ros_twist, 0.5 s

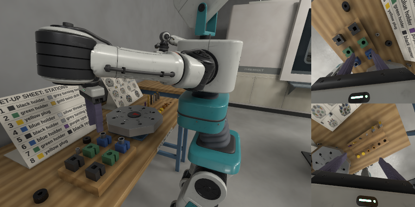R 402 -339 268, 6 5 -100, -62 -78 -8, 128. L 409 286 166, 0 -1 -100, 93 -38 0, 64. Base. Camera -45 691 472, 40 -85 -35, -90 -43 2

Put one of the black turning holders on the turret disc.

right_twist: {linear: {x: 0.000, y: 0.000, z: 0.000}, angular: {x: 0.00, y: 0.00, z: 0.00}}
right_gripper: {position: 0.128}
left_twist: {linear: {x: 0.024, y: 0.198, z: -0.125}, angular: {x: -0.01, y: 0.00, z: 0.75}}
left_gripper: {position: 0.064}
cmd_vel: {linear: {x: 0.000, y: 0.000}, angular: {z: 0.000}}
